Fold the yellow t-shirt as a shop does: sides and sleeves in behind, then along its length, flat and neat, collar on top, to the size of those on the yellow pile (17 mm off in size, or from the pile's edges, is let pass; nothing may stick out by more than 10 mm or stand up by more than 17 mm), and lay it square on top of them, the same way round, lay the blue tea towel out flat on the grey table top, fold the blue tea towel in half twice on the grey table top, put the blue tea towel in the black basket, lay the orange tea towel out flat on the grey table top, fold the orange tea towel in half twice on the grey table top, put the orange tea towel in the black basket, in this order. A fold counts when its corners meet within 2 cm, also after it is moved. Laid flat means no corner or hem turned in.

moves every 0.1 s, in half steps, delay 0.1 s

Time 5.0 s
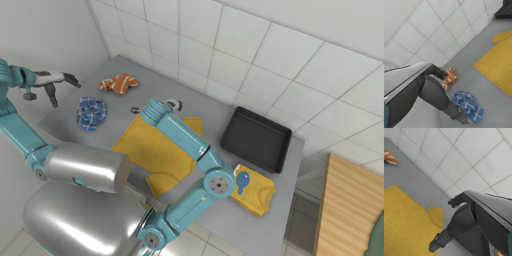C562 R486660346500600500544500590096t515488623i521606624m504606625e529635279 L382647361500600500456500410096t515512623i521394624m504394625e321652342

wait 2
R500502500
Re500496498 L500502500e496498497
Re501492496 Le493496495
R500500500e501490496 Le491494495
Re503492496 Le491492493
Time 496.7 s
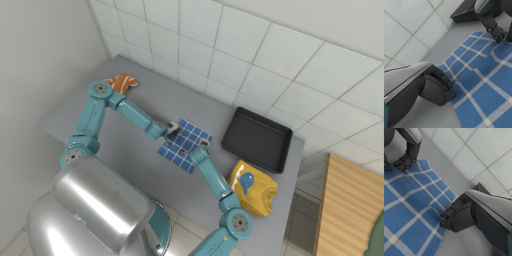C562 R525724335499600498540502592001t513534625i521550625m504550625e548670247 L486724357500600498444498417009t516463622i521439624m504439624e409658371

R502510498
hold
L498508500
hold
hold
hold
R502508500 L500510500
hold
L498508500
R502510498
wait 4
L498510502
hold
hold
R502508500t503518495i499490496m501497499 Lt500494498i499504499m500501500
Rt504526490i498484493m501494497 L498508500t501486495i499510497m500504499
Rt505532486i497480490m501491495 Lt502480492i499514496m500506498
R502506498t505533486i497480490 L500506500t502481492i500513495m500506498
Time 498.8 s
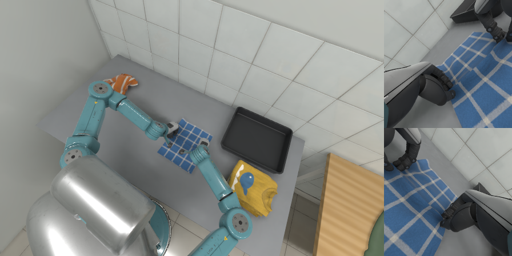C562 R526723335499600498540502592000t513535625i521549625m505551625e548670247 L486724357500600498444498417004t517460621i521441623m504441623e409658371

Lt501483493i500514495
L498506502m500504499
Lt501483493i499515495m500504499
R502506500 Lt502483492m500505498
Lt502482492i498516494m500505498
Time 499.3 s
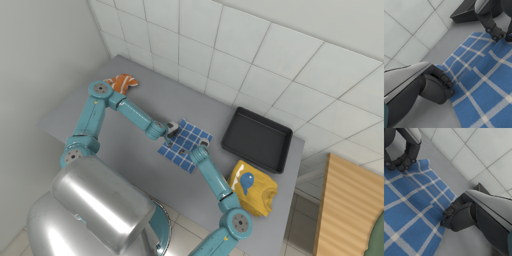C562 R525723335499600498540502592000t514536625i522550626m505551625e548670247 L486724357500600498444498417000t517457621i522442624m504444623e409658371

L498506502m500506499
Lt502481492
Li498517493m501506498
Lt502480491
Li498518493m501506497
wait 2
R502504500 L498504502t502479490
R502500500 L498502502m500507497
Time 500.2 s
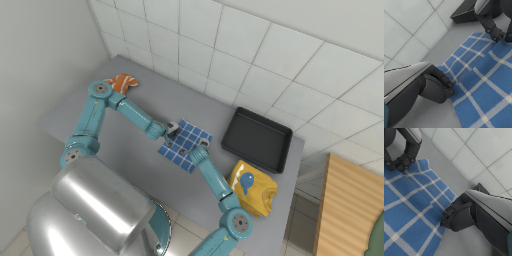C562 R525723335499600498540502592000t514536625i522550626m505551625e548670247 L486724357500600498444498417000t516457622i521442625m505446624e409658371

R502494498 L498494502
R502484498 L498484502
R502472500 L498472502502500500500i499517493
R502464500502500498500 L498462502
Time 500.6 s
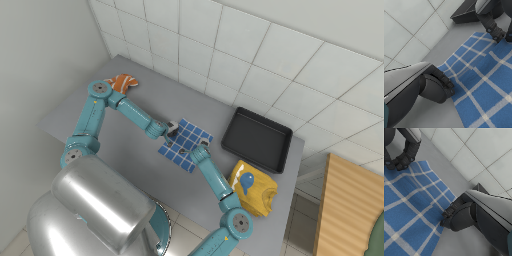C562 R526722335499600498540502592000t514536625i521550625m505551625e549669247 L486722357499600498444498417000t516457622i521443625m505446624e409657371

R500458500 L498456500502500500500
R502452500 L500452500i499518493
R502448500502500498500 L500448502504500501500t502478490
R502446500504500499500 L500446502504500499500e494472499
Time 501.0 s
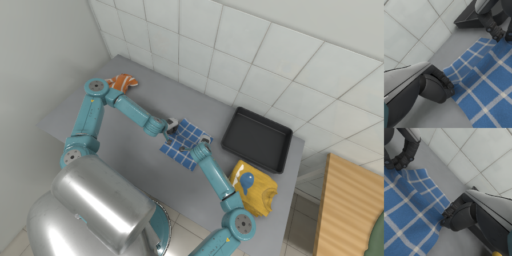C562 R526713335500600499540501592000t514536625i521550625m505551625e549665247 L486713357499600499444499417000t516457622i521443625m505446624e408654371

R502446502e502466498 L502444502m500507497e496470497
R503446505502500498500 L501446504502500498500t502477489i500518492
R503446505502500498500 L501446508504500499500
R505448507504500499500 L503448508504500499500
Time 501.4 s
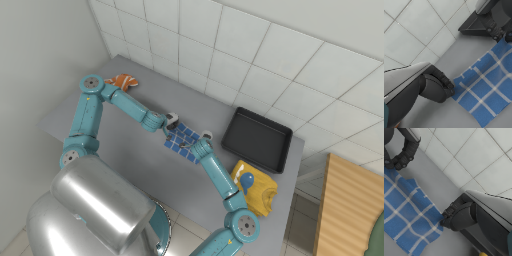C562 R526702336500600501540498592000t514537625i521550625m505551625e550658247 L486702357500600501444501417000t516458623i520443625m505446624e407648370

R507450509504500499500 L505452509504498499500m500508496
R506454511505500497500 L506454511504500499500
R510456516505500497500 L508456517504500499500
R515456522505500497500 L513456524505500497500
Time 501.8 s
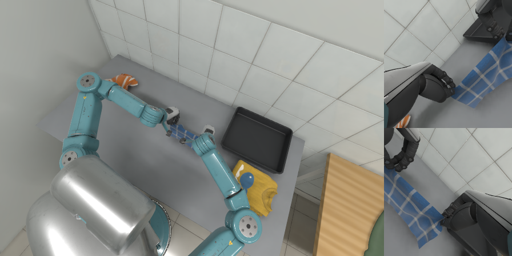C562 R527692337502600504540495591000t514537625i522550626m505551625e549654248 L487692359502600504445504417000t517457622i525445625m504446624e407644370

R518460531505500497500 L515462533507500497500
R521466537507500497500 L519466537507500497500e498482498
R522476540507500497500 L520476539507500497500e502488498
R525486538507500497500e485490518 L522486542507500497500
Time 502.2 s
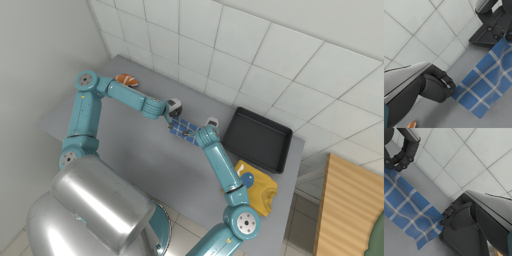C562 R531682344505600508540491591000t514537625i522550626m505551625e547650251 L491682366504600508445509417000t517457622i525445625m504447624e407641369

R524496540507500497500 L522496542505500497500
R524500540 L520500541505500497500
R524502542505500497500 L520504543507500497500
R526502544507500497500 L524504546
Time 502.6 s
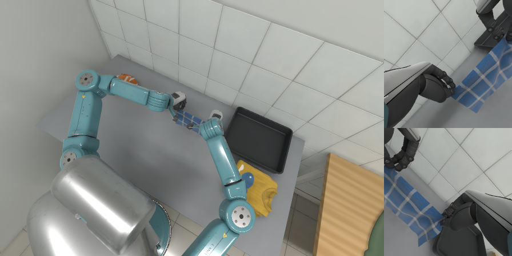C562 R535680353506599512540487591000t514537625i522550626m505551625e543649255 L495680375506599512445513418000t517457622i525445625m504447624e408641369

R526504544507500497500e474494523 L524502546504500499500
R526502542505500497500e468486526 L524502546507500497500
R524500540505500497500e465492529 L522502544
R523500538505500497500 L518502539505500497500
